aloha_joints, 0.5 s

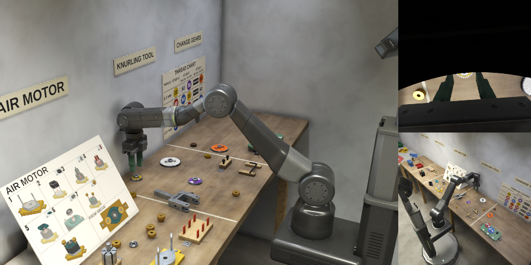R joints -11 59 40 0 82 9, 752 73 57, 0 0 -100, 4 -100 0, 42. Torso joints 392. Base. Camera -173 1366 836, 42 -83 -37, -89 -45 1
[-0.200, 1.031, 0.691, -0.003, 1.423, 0.162, 0.38, 0.392, 0.000, 0.000, 0.000]

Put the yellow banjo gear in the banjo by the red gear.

[-0.200, 1.043, 0.708, -0.003, 1.394, 0.162, 0.38, 0.392, 0.000, 0.000, 0.000]
